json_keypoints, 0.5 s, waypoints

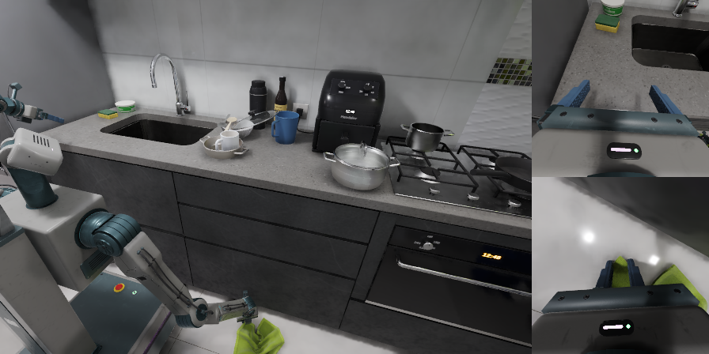R 348 -566 18, 18 11 -98, 51 -86 0, 26. L 425 391 1010, 82 0 -58, 0 -100 0, 110. Camera -368 -835 1411, 82 22 -52, 28 -96 3
{"right": {"points": [326.3, -579.1, 135.7, 336.8, -546.4, 18.4, 360.2, -585.4, 18.5]}, "left": {"points": [327.1, 390.4, 1079.2, 425.2, 325.8, 1009.7, 425.0, 455.8, 1010.2]}}

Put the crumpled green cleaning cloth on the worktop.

{"right": {"points": [326.3, -578.9, 135.8, 342.3, -555.3, 18.6, 354.8, -576.2, 18.6]}, "left": {"points": [327.0, 390.4, 1078.8, 425.1, 325.8, 1009.3, 424.9, 455.8, 1009.9]}}
